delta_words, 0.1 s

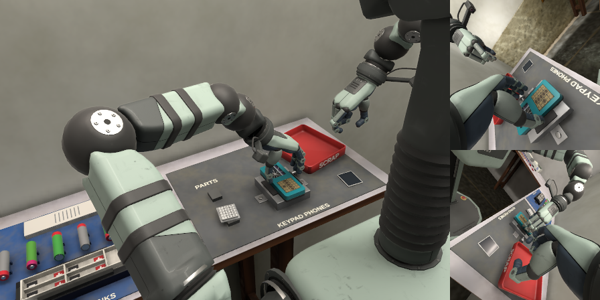R 241 460 712, -1 100 0, -91 -1 -42, 24, tips 13 14 91, 13 65 91, 5 36 62, -8 34 56. L 88 514 640, 0 100 -1, -91 0 -42, 59, tips 13 -4 105, 18 -75 105, 3 -75 105, -10 -76 102. Base. Camera 569, -5 57 82, 100 8 0

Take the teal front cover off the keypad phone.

R right 0 close 1t500500500i500500500m500500500r501500500 L left 2 down 4 near 1 open 1t500501500i500499500m500500500r500500500
